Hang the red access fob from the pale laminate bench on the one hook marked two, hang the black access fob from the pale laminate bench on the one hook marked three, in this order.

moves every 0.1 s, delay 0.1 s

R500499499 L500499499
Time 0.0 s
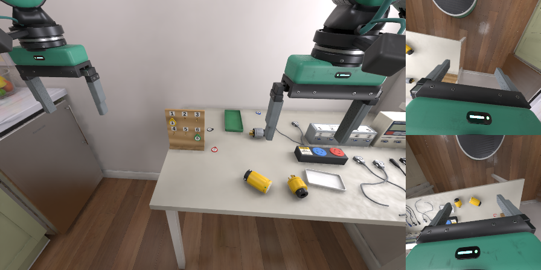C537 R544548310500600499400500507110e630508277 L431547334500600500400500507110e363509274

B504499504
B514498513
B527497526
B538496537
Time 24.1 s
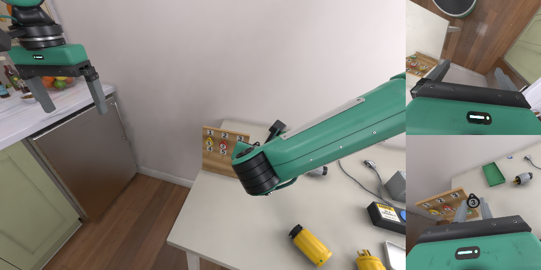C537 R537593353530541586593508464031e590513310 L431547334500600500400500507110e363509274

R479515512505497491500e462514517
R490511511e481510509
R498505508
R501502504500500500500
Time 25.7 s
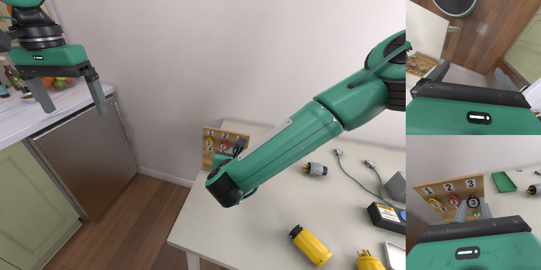C537 R530602362531531590595499468031e581520315 L431547334500600500400500507110e363509274

R502502503
R502501503
R502500503
R502499503
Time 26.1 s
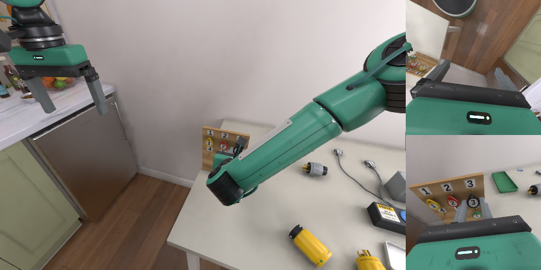C537 R531603364531531590595499468031e581521316 L431547334500600500400500507110e363509274

R502499502
hold
hold
R501499499
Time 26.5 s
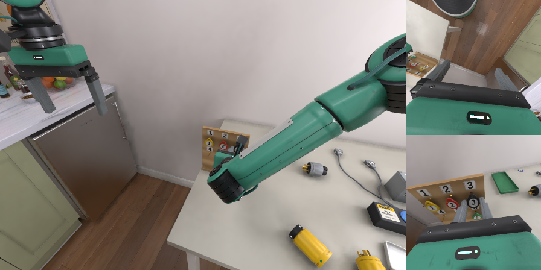C537 R531603365531531590595499468031e582521316 L431547334500600500400500507110e363509274

hold
hold
hold
R501499499500500500513
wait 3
R500499497
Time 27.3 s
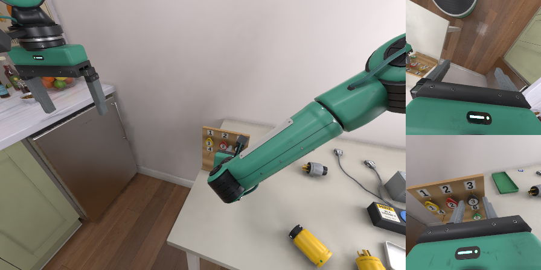C537 R531603365531531590595499468044e582521316 L431547334500600500400500507110e363509274

R499498494
R497496489e495497499
R495493483e493495499
R493491475e492495499
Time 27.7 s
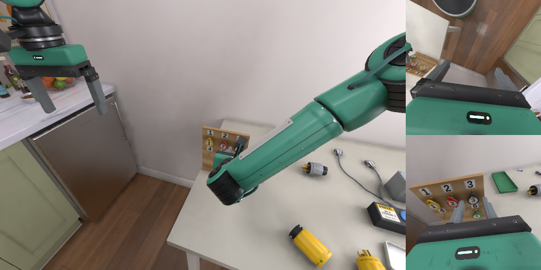C537 R530602362531531590595499468044e580519315 L431547334500600500400500507110e363509274

R491489470e490495499
R491489469e489495499
R492490473e490496500
R495493480e492498500
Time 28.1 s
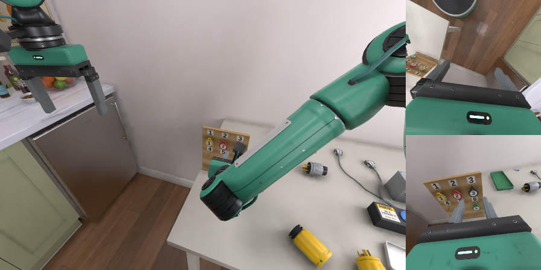C537 R526598350531531590595499468044e576517315 L431547334500600500400500507110e363509274

R497496487
R498497493
R500498497
hold
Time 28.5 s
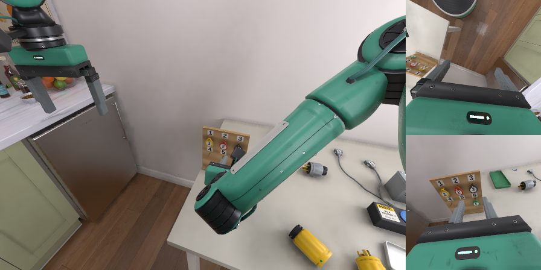C537 R524596345531531590595499468044e574516315 L431547334500600500400500507110e363509274

hold
hold
hold
hold
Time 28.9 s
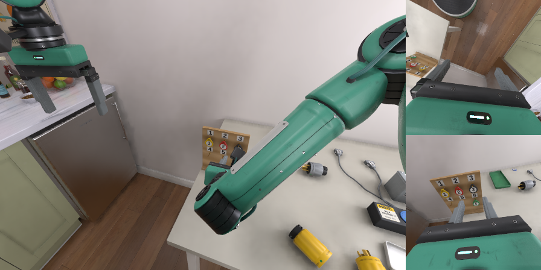C537 R525596345531531590595499468044e574516315 L431547334500600500400500507110e363509274

hold
hold
hold
